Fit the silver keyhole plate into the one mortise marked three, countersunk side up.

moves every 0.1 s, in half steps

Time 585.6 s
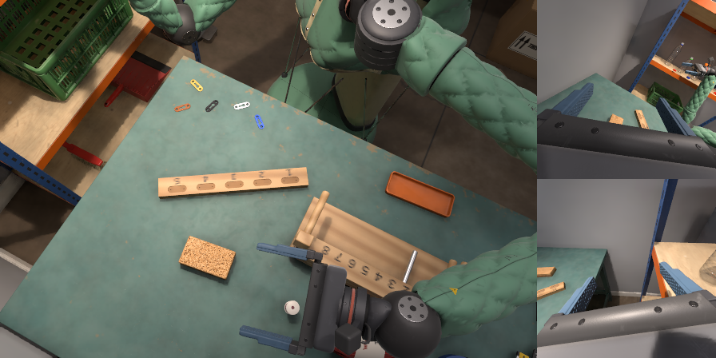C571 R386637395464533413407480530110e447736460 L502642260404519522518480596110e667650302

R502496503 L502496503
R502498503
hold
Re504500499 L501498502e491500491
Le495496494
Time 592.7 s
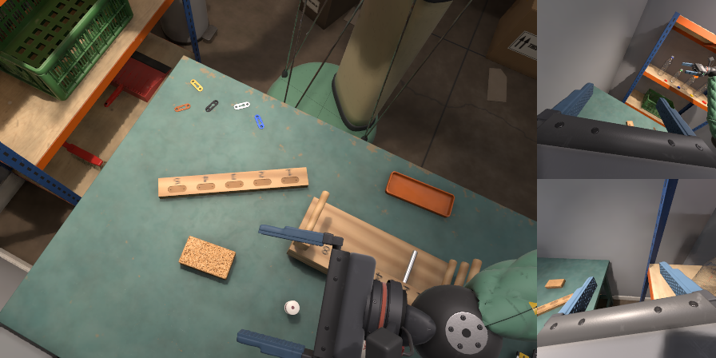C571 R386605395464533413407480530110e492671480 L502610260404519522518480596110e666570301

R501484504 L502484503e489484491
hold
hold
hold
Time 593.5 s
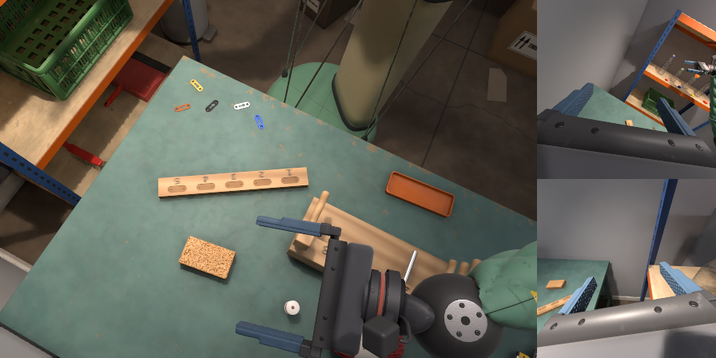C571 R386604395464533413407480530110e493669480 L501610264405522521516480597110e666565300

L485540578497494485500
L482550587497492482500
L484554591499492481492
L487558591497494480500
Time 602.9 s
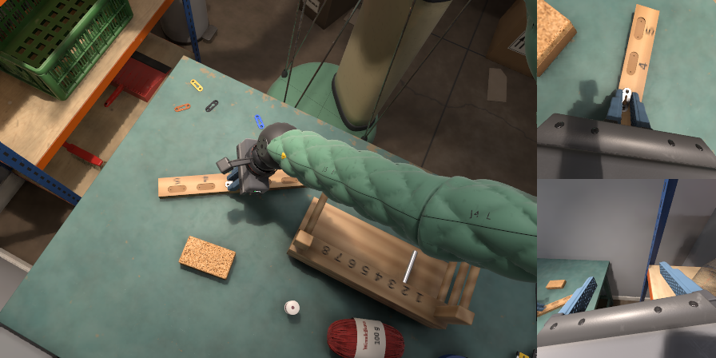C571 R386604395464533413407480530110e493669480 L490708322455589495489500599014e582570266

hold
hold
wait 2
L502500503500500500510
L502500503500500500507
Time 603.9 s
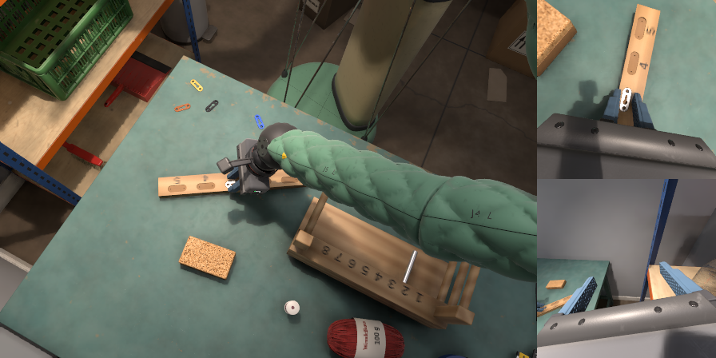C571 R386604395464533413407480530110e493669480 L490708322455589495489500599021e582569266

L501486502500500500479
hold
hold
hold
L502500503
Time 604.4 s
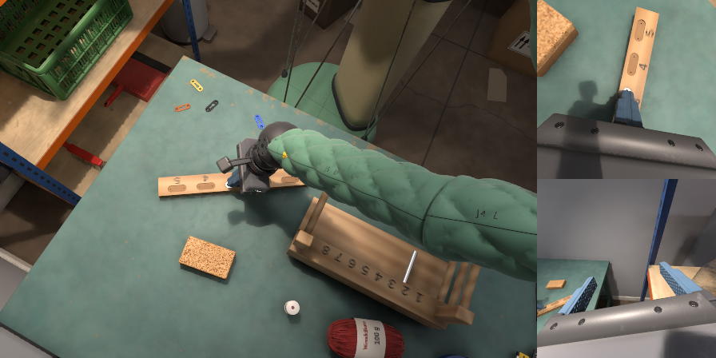C571 R386604395464533413407480530110e493669480 L490707322455589495489500599000e583569266

L502504503
L501508502
L501508502
L502504503
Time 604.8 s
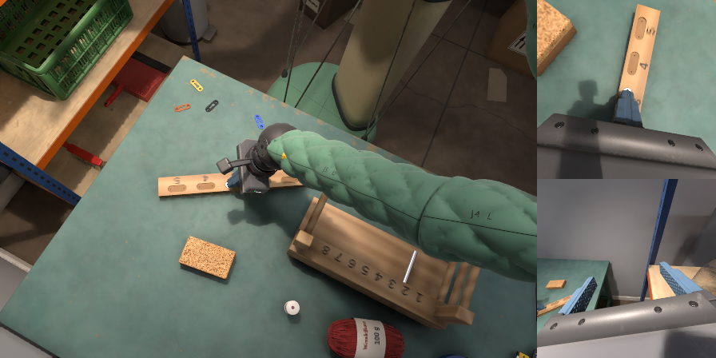C571 R386604395464533413407480530110e493669480 L490708322455589495489500599000e582570266

L502504503
hold
hold
L504494502
L507482502499500498537
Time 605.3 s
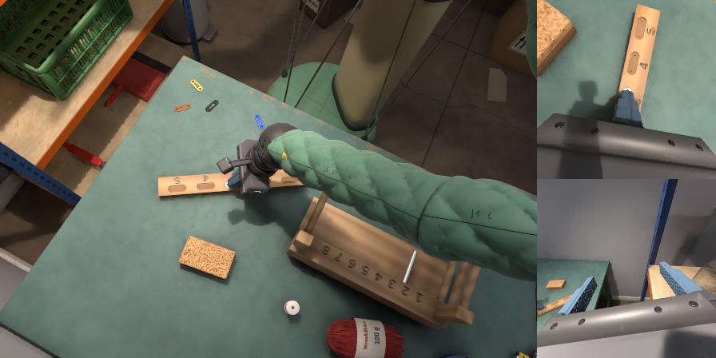C571 R386604395464533413407480530110e493669480 L490708322455589495489500599000e582570266

L512462503
L524444505500500500540
L539430509500500500540
L547426510500500500540
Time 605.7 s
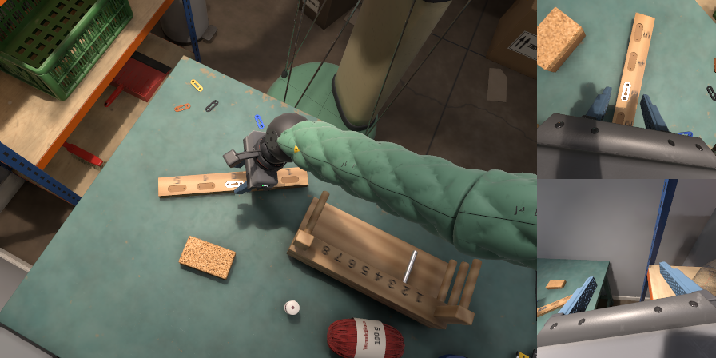C571 R386604395464533413407480530110e493669480 L495698322455589495489501599062e592563266

L546430509500500500540
L543438508500500500529
L532452506
L521466505
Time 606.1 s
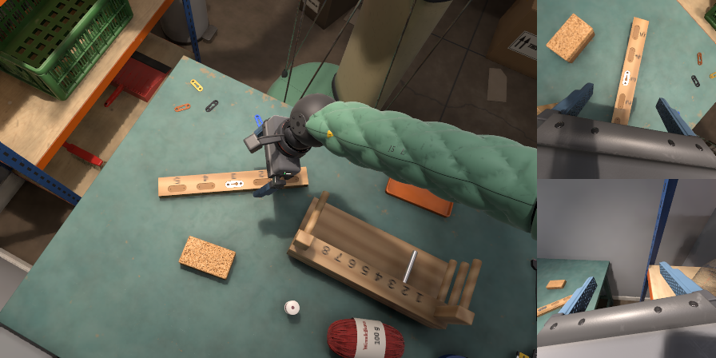C571 R386603395464533413407479530110e493669480 L504685323455589494489501599110e606556268

L510482503
hold
hold
hold
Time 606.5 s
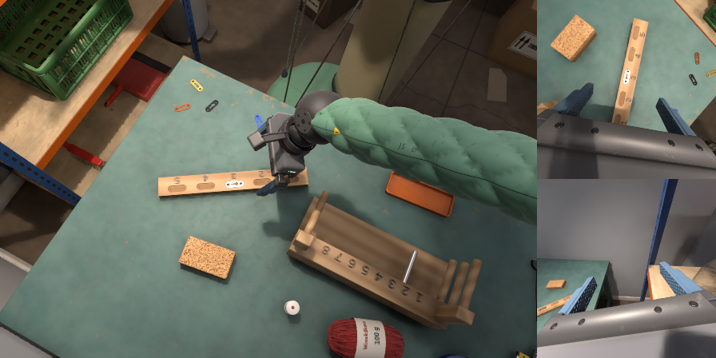C571 R386604395464533413407480530110e493669480 L505683323455589495489501599110e609555269

hold
L502496503
hold
hold
hold
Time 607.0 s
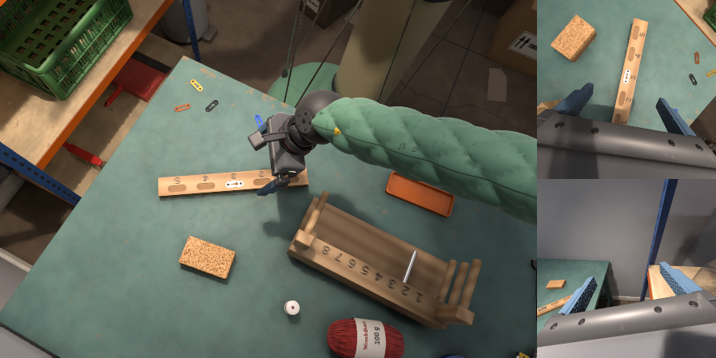C571 R386604395464533413407480530110e493669480 L505683323455589495489501599110e609554269

hold
hold
hold
hold
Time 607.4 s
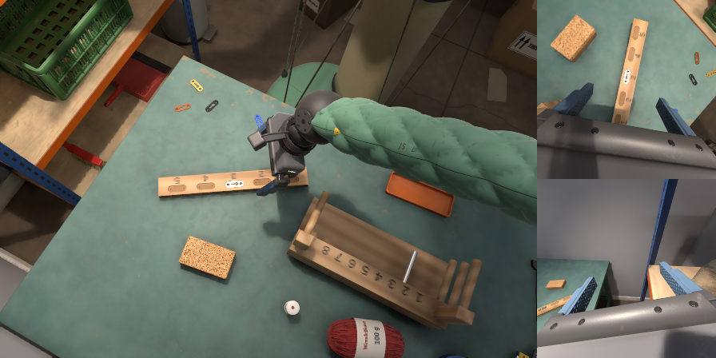C571 R386604395464533413407480530110e493669480 L505683323455589495489501599110e609554269

done
